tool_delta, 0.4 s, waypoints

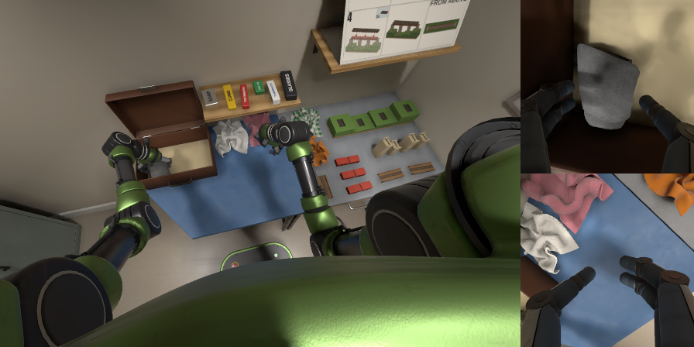R 31 746 456, -5 98 21, 85 15 -51, 29, tips 0 -24 146, 12 23 147, -12 23 146. L -464 871 424, -17 98 6, 96 15 24, 79, tips 0 49 145, 12 -47 147, -12 -47 147. Base. Camera 939, 0 91 41, 100 0 0

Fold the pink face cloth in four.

R500500500500500500501t500500500i500500500m500500500 L504501434495504492490t500493500i500506499m500506500
